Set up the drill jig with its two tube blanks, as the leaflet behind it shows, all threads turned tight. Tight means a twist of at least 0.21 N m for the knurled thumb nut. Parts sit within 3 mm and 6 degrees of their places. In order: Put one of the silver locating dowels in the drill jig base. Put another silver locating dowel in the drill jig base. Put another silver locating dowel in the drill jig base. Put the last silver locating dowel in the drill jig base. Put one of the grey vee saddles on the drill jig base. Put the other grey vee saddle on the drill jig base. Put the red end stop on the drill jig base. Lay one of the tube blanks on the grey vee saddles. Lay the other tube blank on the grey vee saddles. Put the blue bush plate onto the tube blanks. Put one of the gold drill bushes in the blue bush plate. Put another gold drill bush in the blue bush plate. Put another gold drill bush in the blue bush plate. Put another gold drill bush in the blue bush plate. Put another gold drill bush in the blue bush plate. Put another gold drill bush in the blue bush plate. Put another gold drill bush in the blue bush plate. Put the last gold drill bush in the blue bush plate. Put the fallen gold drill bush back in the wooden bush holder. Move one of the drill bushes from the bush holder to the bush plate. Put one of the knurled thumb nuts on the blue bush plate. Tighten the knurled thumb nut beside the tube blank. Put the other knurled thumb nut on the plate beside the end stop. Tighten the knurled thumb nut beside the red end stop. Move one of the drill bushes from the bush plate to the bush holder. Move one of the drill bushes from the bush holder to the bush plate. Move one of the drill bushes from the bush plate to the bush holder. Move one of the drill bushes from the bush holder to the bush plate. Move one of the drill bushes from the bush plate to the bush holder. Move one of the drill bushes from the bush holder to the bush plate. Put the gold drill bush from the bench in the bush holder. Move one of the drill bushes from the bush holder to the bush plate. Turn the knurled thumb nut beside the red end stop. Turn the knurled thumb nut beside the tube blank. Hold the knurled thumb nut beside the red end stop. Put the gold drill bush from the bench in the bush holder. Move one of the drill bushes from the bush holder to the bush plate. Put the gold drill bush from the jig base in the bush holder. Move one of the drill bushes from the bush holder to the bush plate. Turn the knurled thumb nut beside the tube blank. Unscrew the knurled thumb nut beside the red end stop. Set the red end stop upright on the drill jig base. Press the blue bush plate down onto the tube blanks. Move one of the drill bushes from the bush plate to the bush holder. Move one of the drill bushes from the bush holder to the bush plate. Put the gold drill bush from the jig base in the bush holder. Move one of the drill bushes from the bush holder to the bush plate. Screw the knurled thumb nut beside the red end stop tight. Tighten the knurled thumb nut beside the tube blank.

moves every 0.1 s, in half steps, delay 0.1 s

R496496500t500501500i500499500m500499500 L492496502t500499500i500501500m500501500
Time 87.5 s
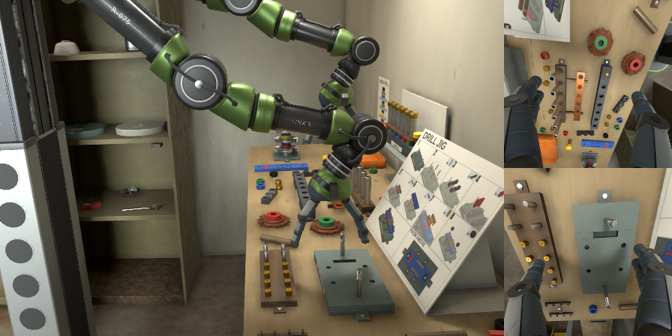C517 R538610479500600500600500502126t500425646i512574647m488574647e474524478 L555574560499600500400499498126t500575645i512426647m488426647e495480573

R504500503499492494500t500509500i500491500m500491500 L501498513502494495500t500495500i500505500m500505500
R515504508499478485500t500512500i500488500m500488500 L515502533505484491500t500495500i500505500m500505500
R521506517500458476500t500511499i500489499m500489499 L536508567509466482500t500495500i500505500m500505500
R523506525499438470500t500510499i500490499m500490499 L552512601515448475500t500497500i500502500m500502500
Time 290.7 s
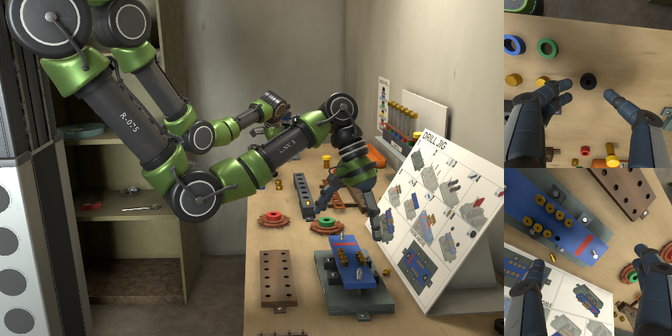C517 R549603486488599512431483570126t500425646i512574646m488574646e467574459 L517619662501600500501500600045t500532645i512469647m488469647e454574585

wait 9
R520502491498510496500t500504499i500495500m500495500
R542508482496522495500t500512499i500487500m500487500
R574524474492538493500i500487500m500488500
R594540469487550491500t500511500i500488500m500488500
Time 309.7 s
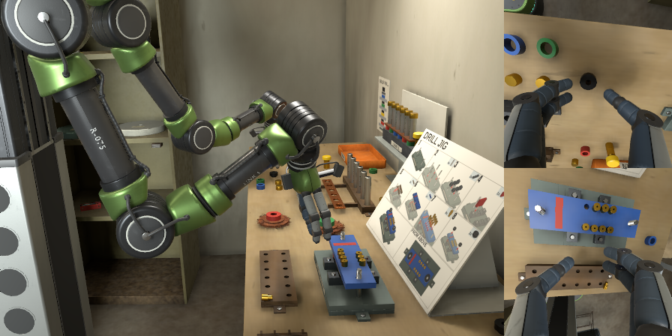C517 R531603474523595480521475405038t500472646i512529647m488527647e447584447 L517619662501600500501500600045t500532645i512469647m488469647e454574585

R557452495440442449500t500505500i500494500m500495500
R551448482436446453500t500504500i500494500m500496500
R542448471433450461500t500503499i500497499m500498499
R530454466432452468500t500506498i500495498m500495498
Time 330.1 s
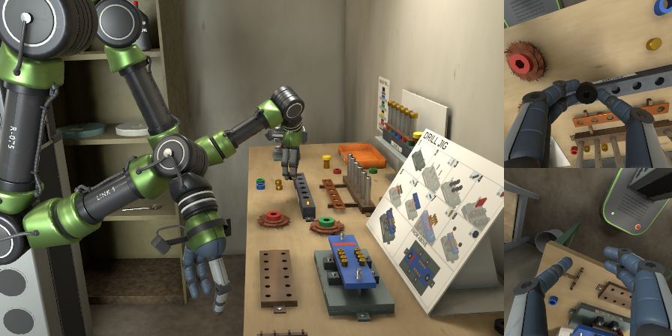C517 R477608422500600500448500585046t500468645i512531646m488531647e388582442 L528608586496600498535504594023t500520645i512480647m488481647e445584556

L522486344497520504500
L522486344497518504500
L523486343496520502500
L524486345498520501500
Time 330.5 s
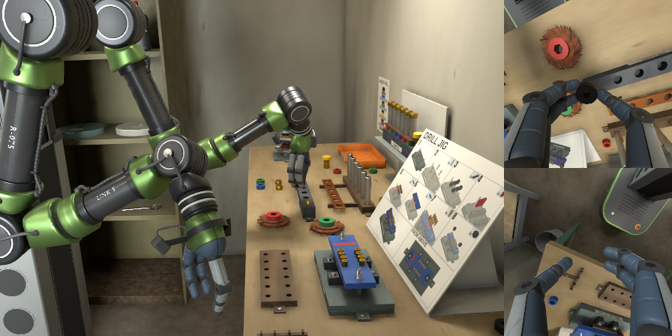C517 R477608422500600500448500585046t500468645i512531646m488531647e388582442 L531606562494600497545505589023t500520645i512480647m488481647e447584550

L523488343498520501500
L523488343499520503500
L523490343497520504500
L522490344497520504500
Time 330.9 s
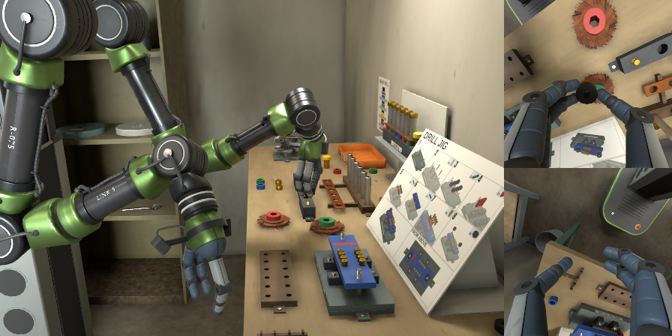C517 R477608422500600500448500585046t500468645i512531646m488531647e388582442 L535604538493600498554506584023t500520645i512480647m488481647e452582543

L522492344496520502500
R498500501 L522492344496520502500
L524492345496520502500
L524492345499520503500
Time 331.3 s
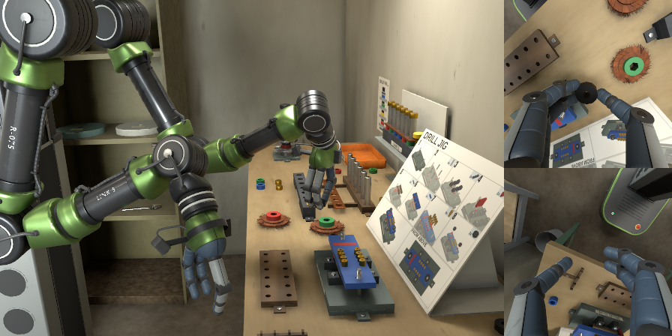C517 R478608422500600500448500585046t500468645i512531646m488531647e388582442 L538603517491600498561507579023t500520645i512480647m488481647e458578534

L522494346499520503500
L522494344499520503500
L522496344498520501500
L522496344496518502500
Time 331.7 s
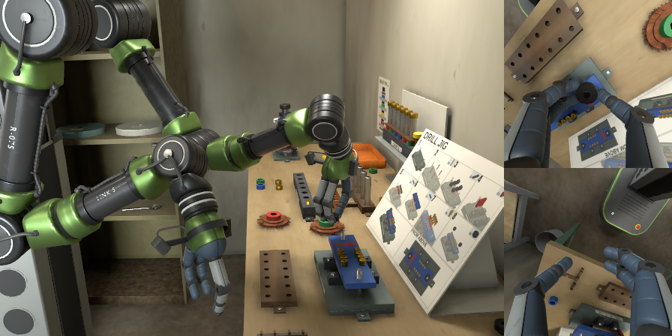C517 R478608422500600500448500585046t500468645i512531646m488531647e388582442 L542603490489599499570509571023t500520645i512480647m488481647e465571523

L522498346496518502500
L521500348497518504500
L520504360498518501500
L517506377498516501500
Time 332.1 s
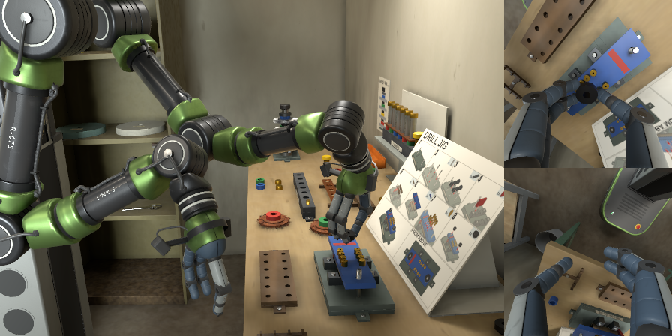C517 R478608422500600500448500585046t500468645i512531646m488531647e388582442 L546603466487599499577511563023t500520645i512480647m488481647e471560510

L512512404498514501500
L509518434
L504518463
L501512484
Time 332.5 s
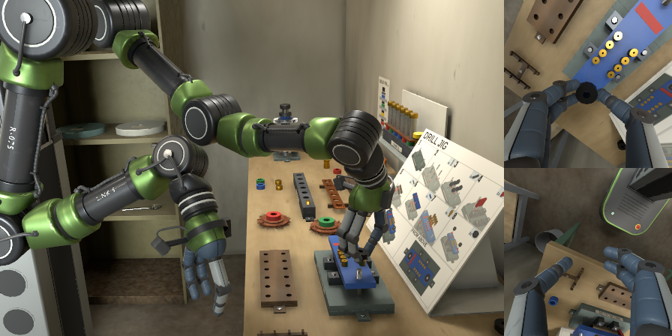C517 R478608422500600500448500585046t500468645i512531646m488531647e388582442 L548605451486599500581511558023t500520645i512480647m488481647e477547499

L498506496499502498500
L498500501
hold
hold
